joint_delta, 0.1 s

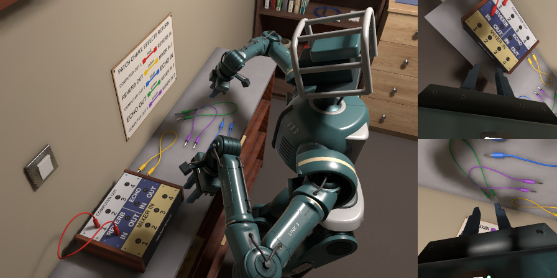R joints 83 68 -67 136 69 -110 53, 391 -312 191, 39 -31 -87, -3 94 -35, 32. L joints 95 62 -72 135 80 -97 91, 400 221 224, 48 2 -88, 32 -94 15, 36. Torso joints 372. Base. Camera 262 885 1078, 9 -72 -69, -99 -11 -1

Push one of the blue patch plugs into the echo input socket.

R535455390495479449403500 L485412485500505533658500 T503 B500500500
